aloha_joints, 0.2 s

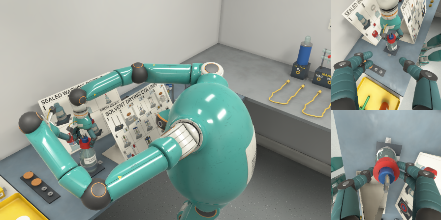R joints 104 8 -77 53 -85 88 -106, 485 123 163, -1 0 -100, 99 -16 -1, 45, tips 0 -32 145, 12 31 146, -12 31 146. L joints 52 76 -11 92 -64 90 -148, 471 303 339, 19 -65 -73, -98 -9 -18, 59, tips 0 39 145, 12 -37 146, -12 -37 146. Torso joints 482. Base. Camera -268 1132 1145, 29 -78 -56, -94 -35 0
[0.912, 1.325, -0.191, 1.600, -1.118, 1.578, -2.577, 0.47, 0.000, 0.039, 0.145, 0.012, -0.037, 0.146, -0.012, -0.037, 0.146, 1.813, 0.141, -1.346, 0.921, -1.483, 1.532, -1.844, 0.36, 0.000, -0.032, 0.145, 0.012, 0.031, 0.146, -0.012, 0.031, 0.146, 0.482, 0.000, 0.000, 0.000]

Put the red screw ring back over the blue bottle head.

[0.914, 1.325, -0.191, 1.598, -1.117, 1.579, -2.577, 0.47, 0.000, 0.039, 0.145, 0.012, -0.037, 0.146, -0.012, -0.037, 0.147, 1.819, 0.134, -1.360, 0.911, -1.475, 1.527, -1.351, 0.24, 0.000, -0.013, 0.140, 0.012, 0.017, 0.143, -0.012, 0.016, 0.142, 0.481, 0.000, 0.000, 0.000]
